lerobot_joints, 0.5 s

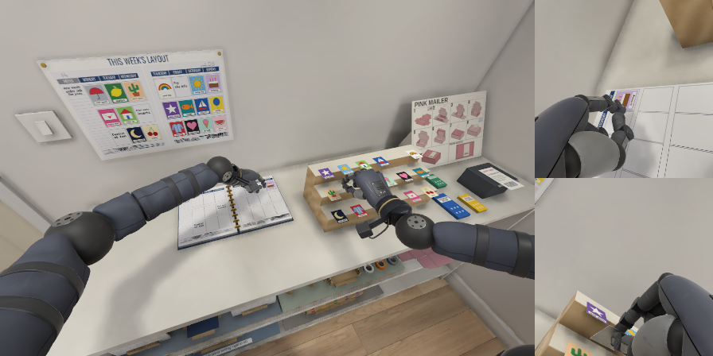R joints 43 83 -73 126 -36 -40 114, 538 -313 174, 71 10 -69, 69 7 72, 0, tips 15 42 124, 16 53 125, 7 44 64, -10 41 57, -22 41 52. L joints 71 12 -84 64 64 -45 13, 659 -38 49, 3 -3 -100, -74 67 -4, 0, tips 33 -78 95, 29 -110 122, 6 -41 64, -10 -37 59, -22 -38 54. Torso joints 667. Base. Head -9 42. Camera 132 -14 605, 73 -11 -67, -15 -99 0
{"right_j1.pos": 43.1, "right_j2.pos": 82.7, "right_j3.pos": -72.6, "right_j4.pos": 125.7, "right_j5.pos": -36.1, "right_j6.pos": -39.9, "right_j7.pos": 114.3, "right_grip.pos": 0, "right_thumb_x.pos": 15.2, "right_thumb_y.pos": 42.5, "right_thumb_z.pos": 123.8, "right_index_x.pos": 16.4, "right_index_y.pos": 53.1, "right_index_z.pos": 125.2, "right_middle_x.pos": 6.7, "right_middle_y.pos": 43.7, "right_middle_z.pos": 63.8, "right_ring_x.pos": -9.6, "right_ring_y.pos": 40.7, "right_ring_z.pos": 57.3, "right_little_x.pos": -21.5, "right_little_y.pos": 41.1, "right_little_z.pos": 51.7, "left_j1.pos": 70.9, "left_j2.pos": 12.4, "left_j3.pos": -83.9, "left_j4.pos": 63.5, "left_j5.pos": 64.3, "left_j6.pos": -44.9, "left_j7.pos": 13.0, "left_grip.pos": 0, "left_thumb_x.pos": 32.5, "left_thumb_y.pos": -77.5, "left_thumb_z.pos": 94.8, "left_index_x.pos": 28.6, "left_index_y.pos": -109.6, "left_index_z.pos": 121.7, "left_middle_x.pos": 5.7, "left_middle_y.pos": -40.6, "left_middle_z.pos": 64.0, "left_ring_x.pos": -9.7, "left_ring_y.pos": -37.3, "left_ring_z.pos": 58.7, "left_little_x.pos": -22.2, "left_little_y.pos": -38.0, "left_little_z.pos": 54.3, "t1.pos": 666.8, "forward.pos": 0.0, "left.pos": 0.0, "turn_left.pos": 0.0, "pan.pos": -8.9, "tilt.pos": 42.1}

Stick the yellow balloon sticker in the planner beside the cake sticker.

{"right_j1.pos": 45.1, "right_j2.pos": 58.7, "right_j3.pos": -74.9, "right_j4.pos": 121.6, "right_j5.pos": -31.2, "right_j6.pos": -56.8, "right_j7.pos": 99.8, "right_grip.pos": 0, "right_thumb_x.pos": 16.2, "right_thumb_y.pos": 51.5, "right_thumb_z.pos": 120.7, "right_index_x.pos": 18.2, "right_index_y.pos": 42.8, "right_index_z.pos": 121.2, "right_middle_x.pos": 6.7, "right_middle_y.pos": 44.4, "right_middle_z.pos": 63.2, "right_ring_x.pos": -10.0, "right_ring_y.pos": 43.1, "right_ring_z.pos": 55.8, "right_little_x.pos": -21.4, "right_little_y.pos": 41.8, "right_little_z.pos": 51.0, "left_j1.pos": 70.9, "left_j2.pos": 12.4, "left_j3.pos": -83.9, "left_j4.pos": 63.6, "left_j5.pos": 64.3, "left_j6.pos": -44.9, "left_j7.pos": 13.0, "left_grip.pos": 0, "left_thumb_x.pos": 32.5, "left_thumb_y.pos": -77.7, "left_thumb_z.pos": 94.7, "left_index_x.pos": 28.5, "left_index_y.pos": -109.5, "left_index_z.pos": 121.7, "left_middle_x.pos": 5.7, "left_middle_y.pos": -40.6, "left_middle_z.pos": 63.9, "left_ring_x.pos": -9.7, "left_ring_y.pos": -37.3, "left_ring_z.pos": 58.6, "left_little_x.pos": -21.9, "left_little_y.pos": -37.5, "left_little_z.pos": 54.8, "t1.pos": 666.6, "forward.pos": 0.1, "left.pos": 0.0, "turn_left.pos": 0.0, "pan.pos": -8.9, "tilt.pos": 42.1}
